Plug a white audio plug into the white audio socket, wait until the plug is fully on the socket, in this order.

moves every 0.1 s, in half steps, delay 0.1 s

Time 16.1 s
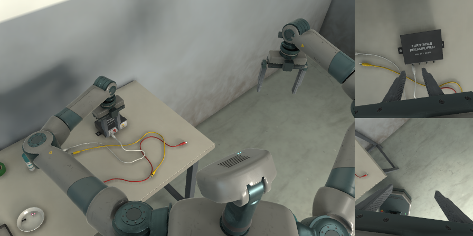C547 R601710483500600500600500495128e649662415 L433772481499600501573500568061e395708404

L524420474e498464501
L521438478e503474505
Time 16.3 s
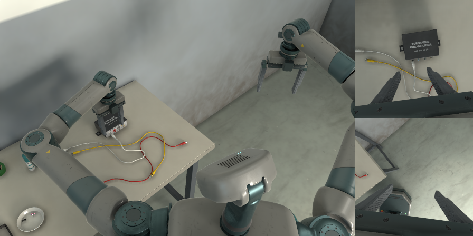C547 R601710483500600500600500495128e649662415 L435764479499600501573500568079e394705404

L514456484e502480503
L507476489e502490503
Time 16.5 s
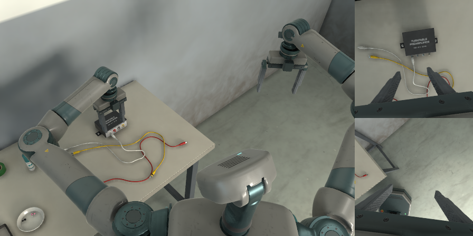C547 R601710483500600500600500496128e649662415 L437758477499600501573500568079e394702404

Le505498504
hold
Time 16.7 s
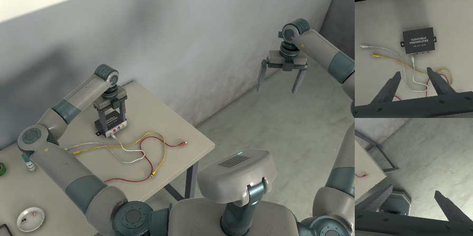C547 R601710483500600500600500495128e648663415 L438756476499600501573500568079e394701404

hold
hold
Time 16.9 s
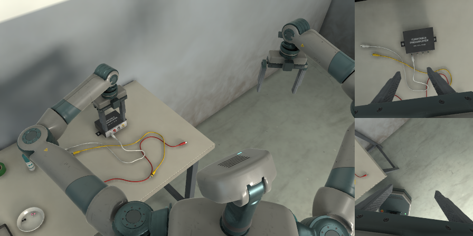C547 R601710484500600500600500495128e649662415 L438755476499600501573500568079e394701404

hold
hold
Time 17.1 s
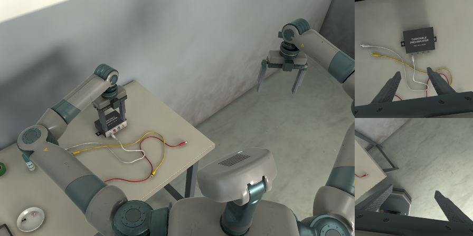C547 R601710483500600500600500495128e649662415 L438756476499600501573500568079e394701404

hold
hold
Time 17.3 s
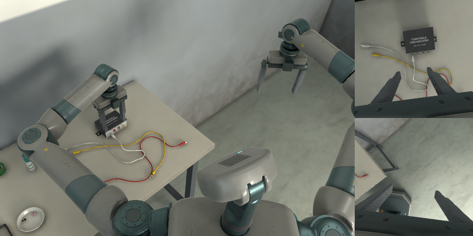C547 R601710484500600500600500495128e649662415 L438756476499600501573500568079e394701404

hold
hold
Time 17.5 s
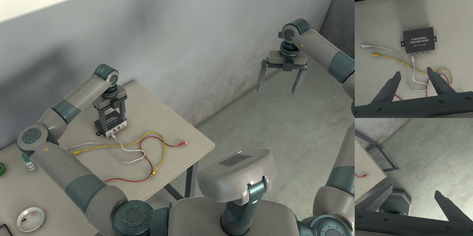C547 R601710484500600500600500495128e649662415 L438756476499600501573500568079e394701404

hold
hold
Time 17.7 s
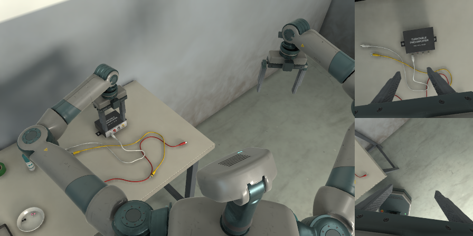C547 R601710483500600500600500495128e649662415 L438756476499600501573500568079e394701404

done
